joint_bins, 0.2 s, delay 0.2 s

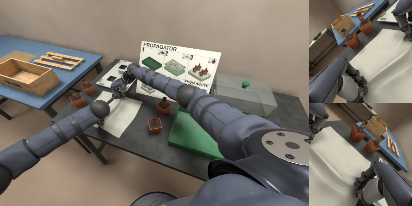R joints 61 18 -57 47 76 -53 -33, 706 -117 16, 1 4 -100, 67 74 3, 0, tips 15 30 124, 23 45 124, 5 44 124, -10 43 56, -22 42 51. L joints 64 14 -86 85 27 -92 102, 584 35 16, 3 0 -100, -87 -50 -3, 1, tips 16 -27 124, 22 -42 122, 6 -43 124, -10 -43 56, -22 -42 51. Torso joints 682. Base. Head -29 49. Camera 118 -38 591, 58 -31 -75, -48 -88 0

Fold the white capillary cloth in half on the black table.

132 130 129 133 127 122 133 0 128 128 128 128 128 128 128 128 128 128 128 128 128 128 128 132 129 132 132 132 122 125 0 128 128 128 128 128 128 128 128 128 128 128 128 128 128 128 128 128 128 128 128 128
